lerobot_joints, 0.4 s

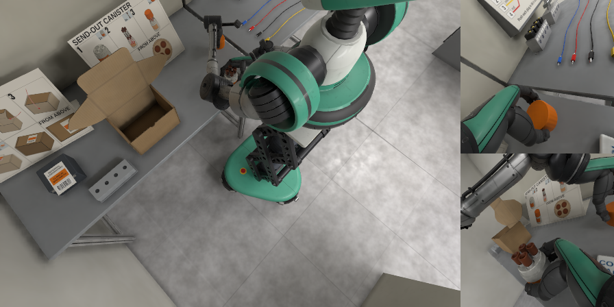R joints -6 25 -29 98 96 -40 -9, 327 34 941, -31 89 -34, 94 33 1, 52, tips 15 11 124, 21 77 125, 4 79 125, -13 79 122, -28 73 109. L joints 44 2 -55 63 35 -54 1, 534 -99 932, 0 -1 -100, -71 70 0, 55, tips 15 -11 125, 24 -82 125, 6 -81 125, -10 -42 56, -22 -42 51. Torso joints 420. Base. Camera -124 526 1846, 21 -25 -94, -72 -69 2
{"right_j1.pos": -5.5, "right_j2.pos": 25.0, "right_j3.pos": -29.2, "right_j4.pos": 98.0, "right_j5.pos": 96.4, "right_j6.pos": -39.6, "right_j7.pos": -9.2, "right_grip.pos": 54, "right_thumb_x.pos": 15.2, "right_thumb_y.pos": 11.4, "right_thumb_z.pos": 124.2, "right_index_x.pos": 20.6, "right_index_y.pos": 77.0, "right_index_z.pos": 125.3, "right_middle_x.pos": 3.9, "right_middle_y.pos": 79.1, "right_middle_z.pos": 124.8, "right_ring_x.pos": -12.9, "right_ring_y.pos": 79.4, "right_ring_z.pos": 121.5, "right_little_x.pos": -28.3, "right_little_y.pos": 73.2, "right_little_z.pos": 109.3, "left_j1.pos": 44.2, "left_j2.pos": 2.0, "left_j3.pos": -54.6, "left_j4.pos": 63.0, "left_j5.pos": 35.5, "left_j6.pos": -53.6, "left_j7.pos": 0.6, "left_grip.pos": 57, "left_thumb_x.pos": 15.3, "left_thumb_y.pos": -11.4, "left_thumb_z.pos": 124.6, "left_index_x.pos": 24.3, "left_index_y.pos": -81.6, "left_index_z.pos": 125.3, "left_middle_x.pos": 6.0, "left_middle_y.pos": -80.7, "left_middle_z.pos": 125.2, "left_ring_x.pos": -10.1, "left_ring_y.pos": -42.1, "left_ring_z.pos": 56.1, "left_little_x.pos": -21.8, "left_little_y.pos": -41.8, "left_little_z.pos": 51.0, "t1.pos": 419.8, "forward.pos": 0.0, "left.pos": 0.0, "turn_left.pos": 0.0}

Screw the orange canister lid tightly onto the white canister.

{"right_j1.pos": 7.2, "right_j2.pos": 24.2, "right_j3.pos": -32.7, "right_j4.pos": 86.5, "right_j5.pos": 102.6, "right_j6.pos": -60.7, "right_j7.pos": -17.2, "right_grip.pos": 38, "right_thumb_x.pos": 15.0, "right_thumb_y.pos": 47.5, "right_thumb_z.pos": 115.4, "right_index_x.pos": 20.1, "right_index_y.pos": 60.9, "right_index_z.pos": 122.3, "right_middle_x.pos": 4.6, "right_middle_y.pos": 64.1, "right_middle_z.pos": 120.9, "right_ring_x.pos": -12.6, "right_ring_y.pos": 74.0, "right_ring_z.pos": 121.0, "right_little_x.pos": -27.8, "right_little_y.pos": 71.8, "right_little_z.pos": 109.3, "left_j1.pos": 44.0, "left_j2.pos": 3.0, "left_j3.pos": -54.3, "left_j4.pos": 64.8, "left_j5.pos": 35.6, "left_j6.pos": -54.8, "left_j7.pos": 1.0, "left_grip.pos": 41, "left_thumb_x.pos": 17.4, "left_thumb_y.pos": -47.0, "left_thumb_z.pos": 116.5, "left_index_x.pos": 21.8, "left_index_y.pos": -64.4, "left_index_z.pos": 123.2, "left_middle_x.pos": 5.8, "left_middle_y.pos": -61.4, "left_middle_z.pos": 120.2, "left_ring_x.pos": -10.1, "left_ring_y.pos": -42.5, "left_ring_z.pos": 55.7, "left_little_x.pos": -21.4, "left_little_y.pos": -41.7, "left_little_z.pos": 50.9, "t1.pos": 419.8, "forward.pos": -0.1, "left.pos": 0.0, "turn_left.pos": 0.0}
